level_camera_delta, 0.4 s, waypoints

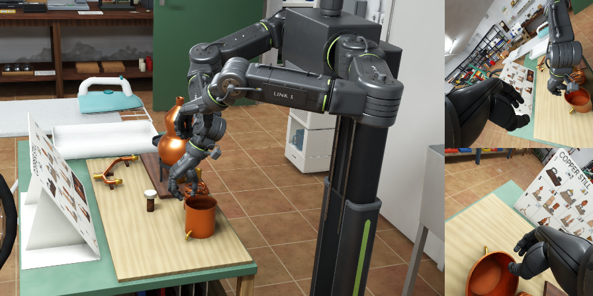R -57 728 1396, 20 98 5, -95 21 -23, 21, tips 13 22 104, 17 56 105, 3 57 106, -11 57 102, -24 58 92. L -36 496 1248, -7 100 6, 79 9 -60, 22, tips 13 -22 104, 18 -57 105, 3 -57 105, -11 -57 102, -23 -59 92. Base. Camera 856, 2 39 92, 100 -6 0

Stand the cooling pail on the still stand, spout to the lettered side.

R500539498500500500501t500500500i500500500m500500499r500500500 L500500500500500500501t500500500l500500500 B500500500
